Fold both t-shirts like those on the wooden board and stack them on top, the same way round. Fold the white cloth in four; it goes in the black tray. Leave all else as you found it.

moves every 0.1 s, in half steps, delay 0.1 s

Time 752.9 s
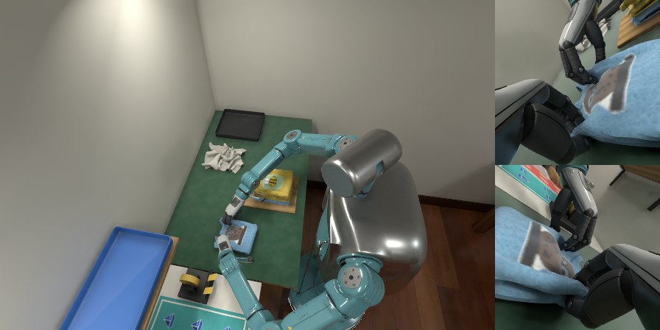C551 R465796396481596481433473431004t516543619i521561623m504564623e543739467 L459796366490596525538527412005t516458620i521440623m504436623e509743273

R497508500499500501500t501507498i500491498m500495499 L500506503504500501500i499508498
R499508499497500503500t501509497i500490497m500494498 L499506501t501492497i499509498m501504499
R499508499t501510497i500490497m500494499 L497508503503500503500t501491497i499510498m501505499
R499508499499500501500 L497508503503500503500t501490496
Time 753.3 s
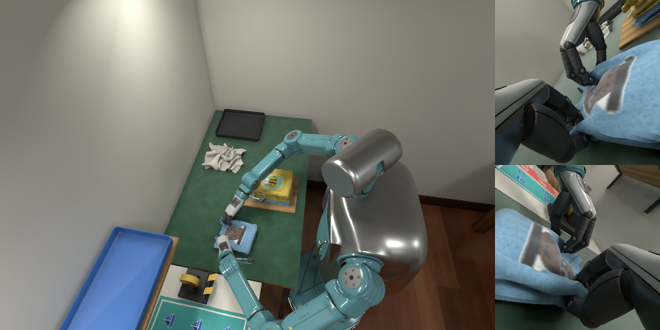C551 R465796395478595479433470432003t516542620i521559623m504561623e544739467 L458797367489595527538530412002t516457620i521441623m504439623e509744273

R499508499496500501500t501511496i499490497 L499508501504500501500t501489496i500510496m500505499
R499508499t501513495i499489497m501494498 L499508501t502488496i500511496m500505499
R499508499499500501500 L499508504503500500500
R497508497499500501500i500489496 L499510504503500500500t501487495i499511496
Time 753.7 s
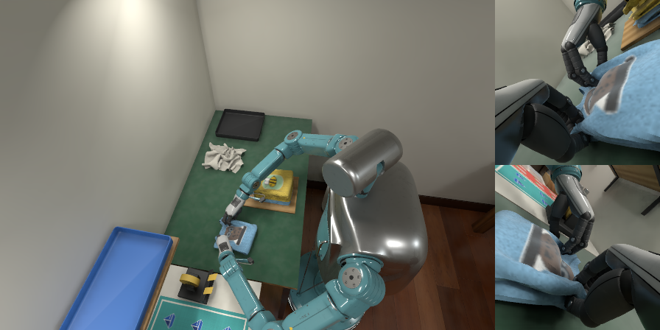C551 R464796395477594476434467433002t516542621i520558624m504560624e544740467 L458797367487594530537533413001t516458621i522442624m505442623e510745273

R497508497499500501500t502514495i500489496m500494498 Lm500504499
L499508501500500500500i499512496m500504499
R499508499 Li499512496
Rt501515494i499488495m500493497 Lt501486495m500504499
R499506499 Li499512495
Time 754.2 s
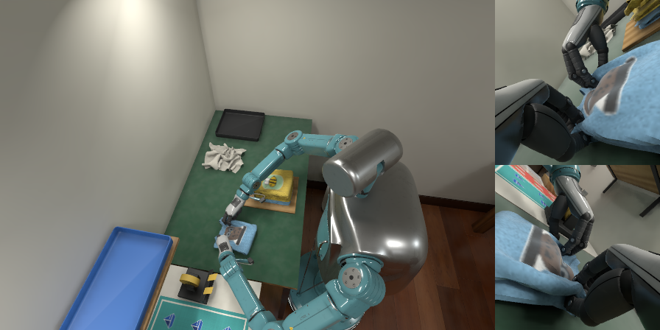C551 R464796395476594476434466433002t516542622i521558624m504559624e544740467 L458797367486594532537535414001t516458622i522442624m504442624e510745273

Li499513495m500505498
Lt501485494
hold
L500508500
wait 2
R500494500 L499498501
R500484500 L499486501
R497476500 L499478501500500500500
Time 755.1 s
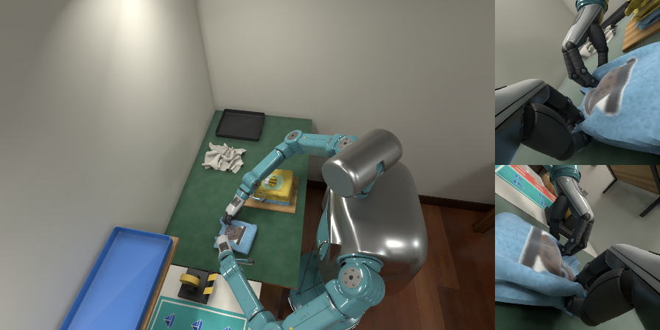C551 R464795395476594476434466433002t516542622i520558624m504559624e544740467 L458796367487594531537534414000t516458622i522442625m504443624e510745273

R499474499 L500472500
R500472500 L500472500i498514495
R500474500 L500474500
R499482501 L500484500
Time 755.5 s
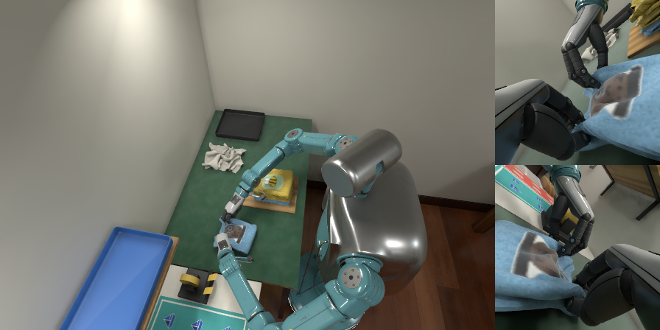C551 R464790395476594476434466433001t516542622i520558624m504559624e544738468 L458791368486594532537534414000t516458622i521442625m504443624e510743271

R500494500 Lm500506498
Lt502484493i500514494
hold
L500500500
hold
R500496500499500501500 L501496501501500501500i499514494
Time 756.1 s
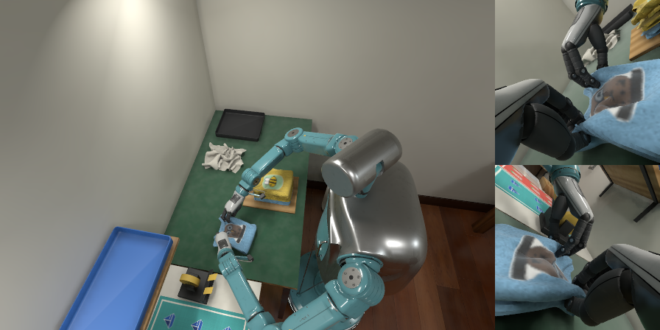C551 R464788395476594476434466433001t516542622i520558624m504559624e544737469 L458789367487594532537534414000t516458622i521442625m504444624e509743271

R500488500500500506500 L503486500501500504500
R501478499500500508500 L506476500501500507500
R504470499501500510500 L507468499501500510500
R506466500503500511500 L510462499501500513500
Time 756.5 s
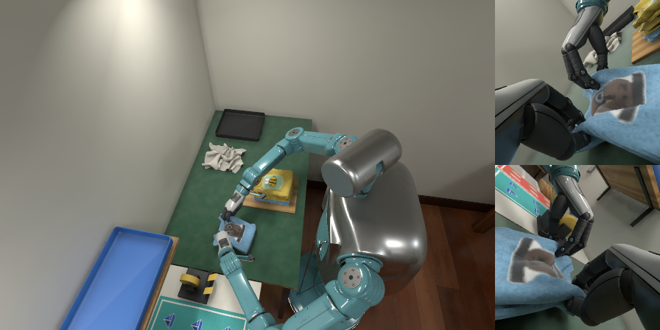C551 R464785395472593476436463433001t516542622i520558624m504559624e545738470 L458786368483593532536536414000t516458622i522442625m504444624e510742270

R507466499501500513500 L511460497501500513500
R508464497501500513500 L513462499501500513500
R511464497501500513500 L514462497503500511500
R516464498503500511500 L517464497503500511500
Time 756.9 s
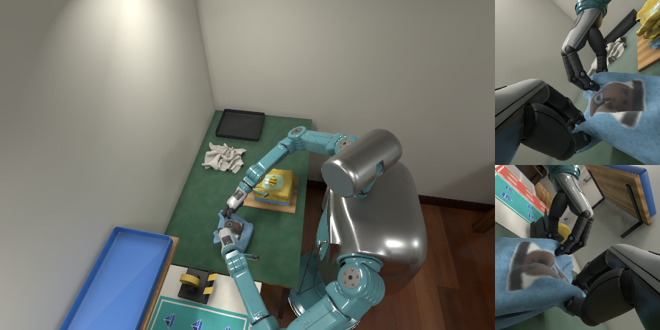C551 R465777395464590477439459432001t516542622i520558624m504559624e548738471 L460777367474591533532541415000t516458622i522442625m504444624e512742266

R518462498503500511500 L517464494503500511500
R520462497501500513500 L518464496503500511500
R520464497501500510500 L517462497503500511500
R517462497501500507500 L517462497501500510500
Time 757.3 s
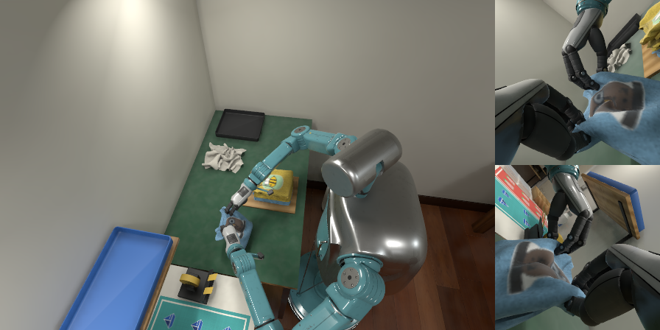C551 R469770394456587479443455432001t516542622i520558624m504559624e552739474 L464770366467588535529545415000t516458622i522442625m504444624e514743263

R514462497 L516464498
R514464497 L514464497500500500500
R511466497 L511466497
R510472499 L510472499
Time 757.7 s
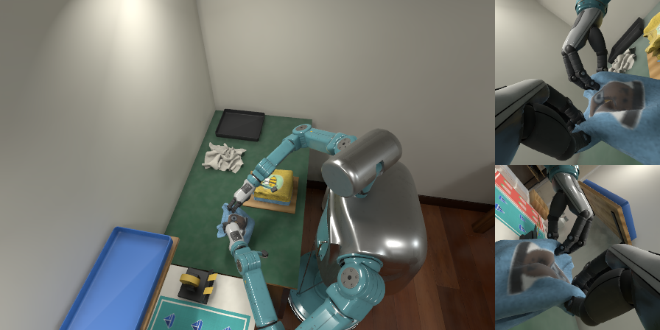C551 R472762394454587479444454431001t516542622i520559624m504559624e554737475 L467762366464586535528546416000t516458622i522442625m504444624e515742261

R507478499 L507478499
R506486500 L504486499
L501494499
R500500500
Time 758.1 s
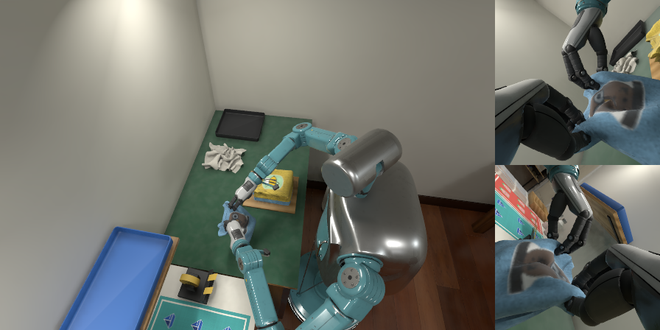C551 R473758393454587479444454431001t516542622i520559624m504559624e553736476 L468758365464586535528546416000t516458622i522442625m504444624e514741261

hold
hold
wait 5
R504482499 L504484501
R507466499 L508466500
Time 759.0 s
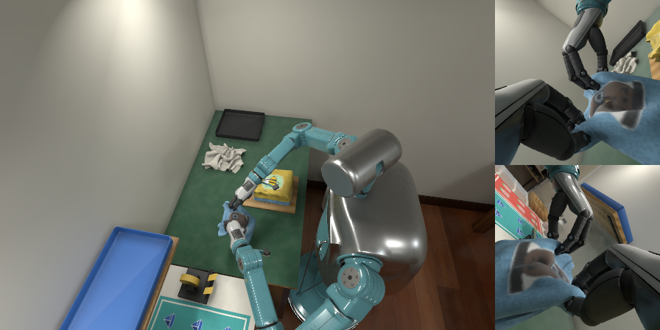C551 R473758393454587479444454431001t516542622i520559624m504559624e553736476 L468758365465586536528546416000t516458622i522442625m504444624e514741261

R510456499 L510456499
R510456499 L508458497
R508458497 L510458499
R508460497 L508462497
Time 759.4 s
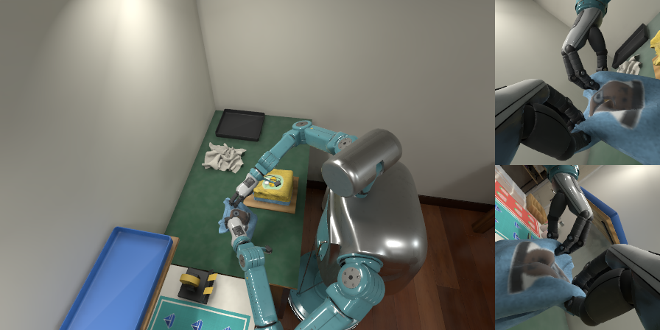C551 R475750393454587479444454431001t516542622i520559624m504559624e552733477 L470750365464586535528546416000t516458622i522442625m504444624e512738261

R507476499 L506476500
R503490500
L500498500
hold
